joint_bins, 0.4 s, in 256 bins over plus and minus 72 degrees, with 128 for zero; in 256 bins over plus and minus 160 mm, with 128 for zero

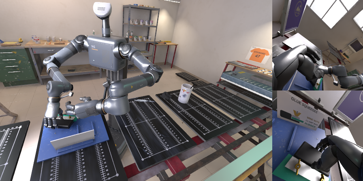R joints 54 33 -70 94 40 -65 52, 582 16 52, -15 -7 -99, 91 39 -17, 46, tips 14 15 124, 26 77 125, 6 78 124, -15 79 121. L joints 39 69 -28 81 142 -66 15, 599 231 296, -37 -89 -25, -93 34 15, 36, tips 17 -21 124, 26 -73 124, 6 -73 125, -13 -40 67. Torso joints 767. Base. Camera 918 652 648, -80 -33 -50, -42 90 8

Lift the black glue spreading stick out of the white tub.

129 128 129 129 129 127 128 83 128 128 128 128 128 128 128 128 128 128 127 128 128 128 128 128 128 128 128 97 128 128 128 128 128 128 128 128 128 128 128 128 128 128 128 128
